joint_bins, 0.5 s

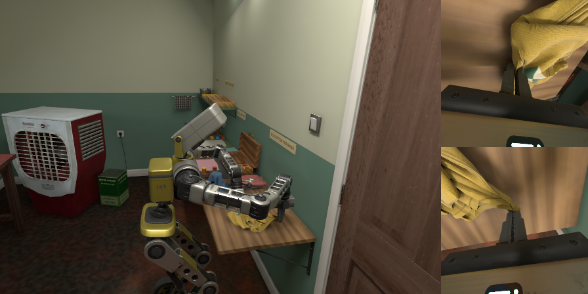R joints 82 30 -83 79 -97 92 -41, 517 -147 815, -1 0 -100, 100 1 -1, 2. L joints 77 37 -94 120 -103 60 -95, 343 13 780, 1 -43 -90, 1 -90 43, 5. Torso joints 303. Base. Camera -30 -1246 1570, 19 93 -31, 98 -19 3

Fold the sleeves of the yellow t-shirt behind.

129 94 126 87 126 125 121 0 128 128 128 128 128 128 128 0 128 128 128 128
